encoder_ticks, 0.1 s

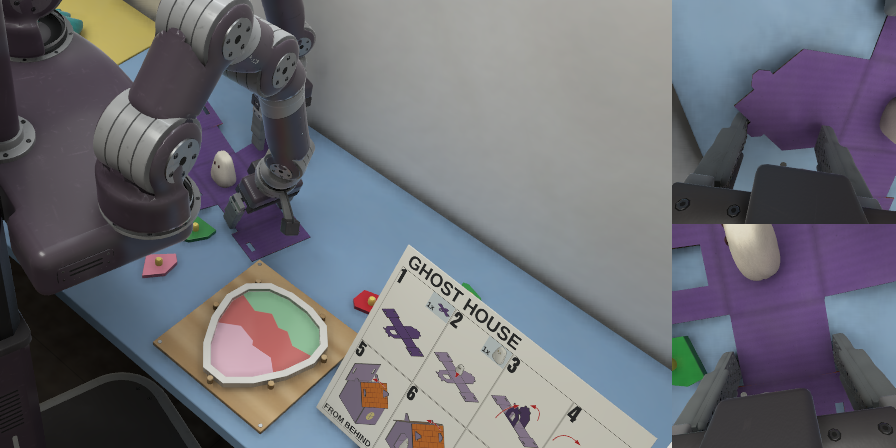R joints -20 40 84 41 -105 -21 38, 358 5 16, 1 38 -93, 100 -2 0, 89. L joints -8 85 -13 91 3 21 -87, 475 128 35, -7 -1 -100, -100 2 7, 65. Torso joints 853. Base. Camera -377 -1076 1419, 44 52 -74, 82 -56 10
1817,2508,3006,2517,859,1805,2486,89,1960,3012,1900,3083,2084,2290,1063,65,853,0,0,2048

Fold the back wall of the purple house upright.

1815,2509,3014,2506,869,1808,2479,81,1990,2951,1915,3164,2281,2257,841,64,852,0,0,2048
